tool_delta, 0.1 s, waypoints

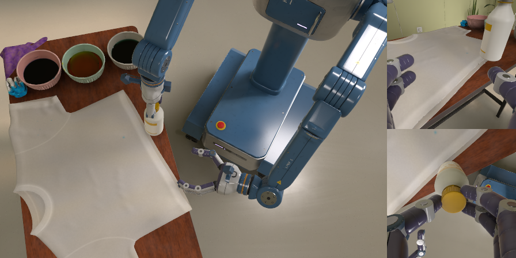R -45 954 506, -1 100 1, 13 -1 99, 20, tips 0 -18 144, 12 19 146, -12 19 146. L 63 1037 352, -93 17 32, 34 6 94, 92, tips 0 55 145, 12 -54 147, -12 -54 147. Camera 1886, 6 91 42, 100 -7 0

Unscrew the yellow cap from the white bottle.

R483462484501498493486t500529485i500476490m500477490 L495536528488503497501t500500500i500500500m500500500
